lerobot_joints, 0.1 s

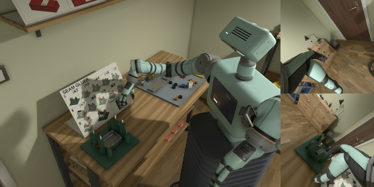R joints 25 53 -4 114 97 -102 29, 454 -289 199, -3 -3 -100, 81 59 -4, 68, tips 12 -1 104, 17 79 105, 3 79 105. L joints 116 119 -71 128 137 -115 91, 318 391 476, 0 0 -100, -94 -34 0, 81, tips 13 10 103, 18 -89 104, 3 -90 105. Torso joints 309. Base. Camera 608 659 992, -18 -77 -61, -97 23 0
{"right_j1.pos": 25.2, "right_j2.pos": 53.1, "right_j3.pos": -4.4, "right_j4.pos": 113.9, "right_j5.pos": 97.4, "right_j6.pos": -101.8, "right_j7.pos": 28.5, "right_grip.pos": 85, "right_thumb_x.pos": 12.2, "right_thumb_y.pos": -1.4, "right_thumb_z.pos": 104.4, "right_index_x.pos": 17.5, "right_index_y.pos": 79.4, "right_index_z.pos": 105.5, "right_middle_x.pos": 3.1, "right_middle_y.pos": 79.3, "right_middle_z.pos": 105.2, "left_j1.pos": 116.2, "left_j2.pos": 119.2, "left_j3.pos": -70.6, "left_j4.pos": 127.6, "left_j5.pos": 136.5, "left_j6.pos": -115.1, "left_j7.pos": 91.5, "left_grip.pos": 100, "left_thumb_x.pos": 12.7, "left_thumb_y.pos": 10.3, "left_thumb_z.pos": 103.3, "left_index_x.pos": 17.8, "left_index_y.pos": -89.0, "left_index_z.pos": 104.3, "left_middle_x.pos": 3.4, "left_middle_y.pos": -89.5, "left_middle_z.pos": 105.2, "t1.pos": 308.9, "forward.pos": 0.0, "left.pos": 0.0, "turn_left.pos": 0.0}

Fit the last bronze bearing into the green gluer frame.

{"right_j1.pos": 14.0, "right_j2.pos": 56.5, "right_j3.pos": 4.1, "right_j4.pos": 119.1, "right_j5.pos": 101.1, "right_j6.pos": -100.1, "right_j7.pos": 23.8, "right_grip.pos": 84, "right_thumb_x.pos": 12.2, "right_thumb_y.pos": -1.3, "right_thumb_z.pos": 104.5, "right_index_x.pos": 17.4, "right_index_y.pos": 79.6, "right_index_z.pos": 105.5, "right_middle_x.pos": 3.1, "right_middle_y.pos": 79.5, "right_middle_z.pos": 105.2, "left_j1.pos": 116.1, "left_j2.pos": 119.2, "left_j3.pos": -70.6, "left_j4.pos": 127.7, "left_j5.pos": 136.4, "left_j6.pos": -115.1, "left_j7.pos": 91.5, "left_grip.pos": 100, "left_thumb_x.pos": 12.7, "left_thumb_y.pos": 10.3, "left_thumb_z.pos": 103.3, "left_index_x.pos": 17.8, "left_index_y.pos": -89.0, "left_index_z.pos": 104.3, "left_middle_x.pos": 3.4, "left_middle_y.pos": -89.5, "left_middle_z.pos": 105.2, "t1.pos": 309.2, "forward.pos": 0.0, "left.pos": 0.0, "turn_left.pos": 0.0}
